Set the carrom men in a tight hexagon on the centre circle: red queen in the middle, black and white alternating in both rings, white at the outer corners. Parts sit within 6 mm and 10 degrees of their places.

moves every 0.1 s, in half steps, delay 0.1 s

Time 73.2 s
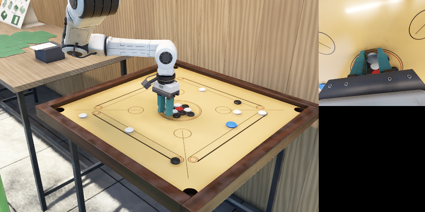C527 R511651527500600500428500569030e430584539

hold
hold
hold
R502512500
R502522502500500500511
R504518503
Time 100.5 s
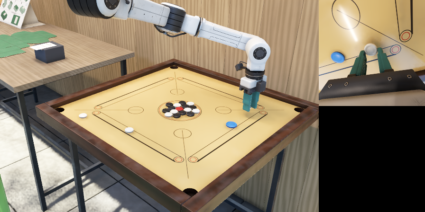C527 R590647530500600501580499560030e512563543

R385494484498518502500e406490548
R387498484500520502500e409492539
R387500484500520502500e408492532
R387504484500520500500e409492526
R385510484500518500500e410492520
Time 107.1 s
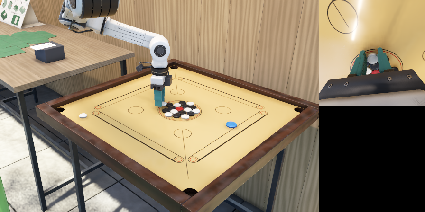C527 R506652548500600500524500597030e428562550

hold
hold
R502512498
R504522499500500500512
R505518497
R504508499500500500516
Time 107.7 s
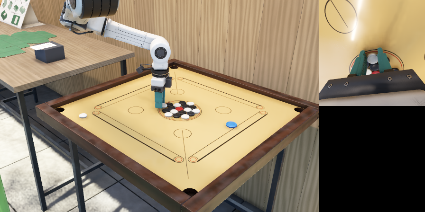C527 R506654547500600500524500597030e429564550

hold
hold
hold
hold
hold
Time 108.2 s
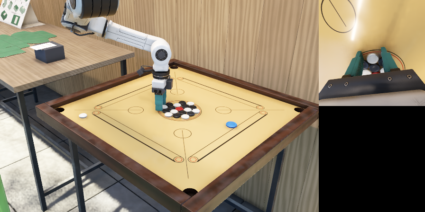C527 R507655547500600500524500597046e430565550

R500498500
R498484500
R492472499500502500500
R472470496500506500500
R449476490500512500500
R424480482500516500500
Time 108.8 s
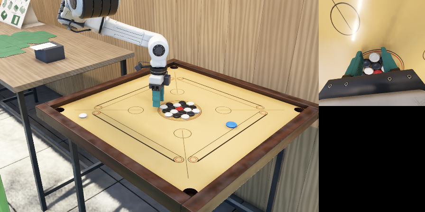C527 R503650547500600500527500596046e427562550

R406486477500518500500e422454470
R396490476500518500500e417450461
R395492476500518500500e417454451
R395494476500520500500
R395496476500520502500
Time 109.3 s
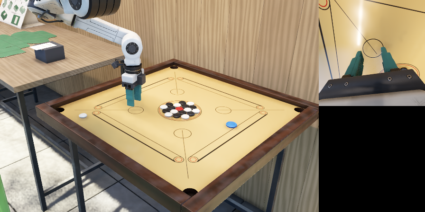C527 R478647541500600501543499591046e406550541

R395498476498518502500
R395498476498518500500
R395500476500518500500
R395502476500520500500e436472407
R396506476500520500500e433494386
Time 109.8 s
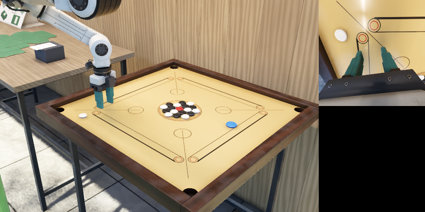C527 R450647534500600500558500582046e388537524

R400510476500518500500e441500386
R422514482500516502500e460512407
R447514488500514502500e476518434
R475510494500510500500e489512466
hold
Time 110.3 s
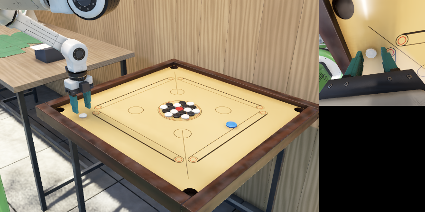C527 R430650530500600500569500572046e375538498

R500500500
hold
hold
R500514500
R500526500500500500485e500532490
R500526500e500534488
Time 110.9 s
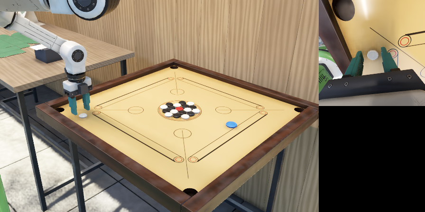C527 R429652529500600500570500572046e375539497

R500516500e501524492
R500508500e502510500
hold
hold
R500500500500500500495
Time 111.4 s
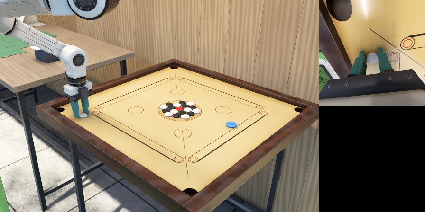C527 R429655529500600500570500572032e375544495

hold
R502496500
R510486504500504500500
R523474510500508500500
R553470520500512500500
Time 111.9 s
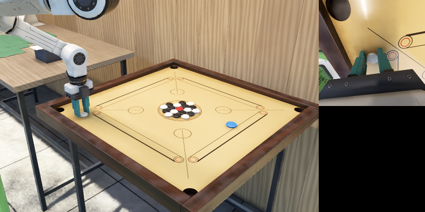C527 R431653530500600500571500570030e375543496

R583470529500514500500
R598476533500516500500
R600482534500516500500
R600488536500516500500
R600492536500514500500
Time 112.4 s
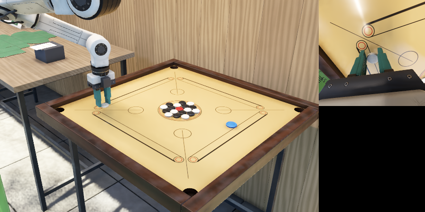C527 R453647538500600500580500560030e383545515

R602494536500514500500
R602496536502516500500
R602498536502516500500
R600500536500514498500
R600502536500514498500
